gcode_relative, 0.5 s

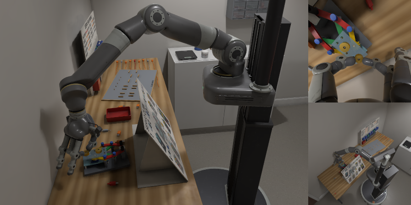R 630 401 937, 1 3 -100, 41 91 3, 16, tips 0 -23 158, 30 105 172, 0 17 160, -30 105 172. Base. Camera 222 1142 1611, 14 -86 -50, -99 -14 -4

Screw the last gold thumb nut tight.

G91 G1 X0.2 Y0.1 Z0.8 A0.0 B0.0 C17.8 S28.1
M100 (thumb) 0.0 -7.3 0.9
M100 (index) 0.0 7.7 -4.6
M100 (middle) 0.0 11.3 1.8
M100 (ring) 0.0 7.1 -6.0
